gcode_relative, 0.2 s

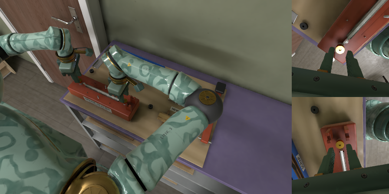R 408 -78 129, 0 -1 -100, -100 -6 0, 28. L 410 161 117, 0 0 -100, -89 -45 0, 28. Base. Camera 101 -322 739, 48 23 -85, 44 -90 1

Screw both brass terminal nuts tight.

T1 G91 G1 X0.4 Y0.3 Z0.8 A0.5 B0.2 C25.0 S27.6
T2 G91 G1 X0.1 Y-0.1 Z0.6 A0.1 B-0.1 C25.4 S27.6
